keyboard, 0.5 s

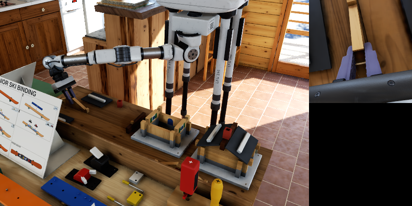R -422 731 1228, 44 85 -30, -55 0 -83, 16. Base. Camera 750, 0 52 86, 100 0 0

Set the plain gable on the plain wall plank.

> d36 r42 s23 x15
